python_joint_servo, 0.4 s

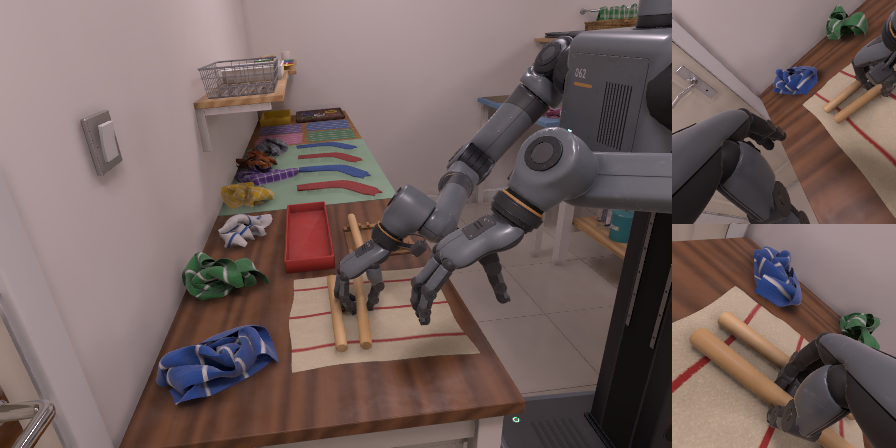R joints 38 14 -59 86 6 -76 68, 585 51 817, 0 0 -100, 100 2 0, 16, tips 17 30 124, 25 63 124, 6 63 125, -14 62 121. L joints -5 88 -14 144 41 -62 64, 456 269 962, -1 1 -100, -100 1 1, 96, tips 17 13 122, 29 -106 123, 6 -107 125, -18 -107 121. Torso joints 663. Base. Camera 632 783 1325, -1 -91 -41, -100 5 -8
right.servo_j([0.668, 0.250, -1.030, 1.493, 0.106, -1.319, 1.181])
right.gripper.move(0.016)
right.move_thumb(0.017, 0.030, 0.124)
right.move_index(0.025, 0.063, 0.124)
right.move_middle(0.006, 0.063, 0.125)
right.move_ring(-0.014, 0.062, 0.121)
left.servo_j([-0.091, 1.537, -0.236, 2.511, 0.710, -1.076, 1.121])
left.gripper.move(0.096)
left.move_thumb(0.017, 0.013, 0.122)
left.move_index(0.029, -0.106, 0.123)
left.move_middle(0.006, -0.107, 0.125)
left.move_ring(-0.018, -0.107, 0.121)
torso.move(0.663)
base.move(0.000, 0.000, 0.000)

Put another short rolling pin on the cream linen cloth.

right.servo_j([0.667, 0.250, -1.030, 1.493, 0.105, -1.318, 1.182])
right.gripper.move(0.024)
right.move_thumb(0.017, 0.026, 0.124)
right.move_index(0.025, 0.068, 0.124)
right.move_middle(0.006, 0.069, 0.125)
right.move_ring(-0.014, 0.067, 0.121)
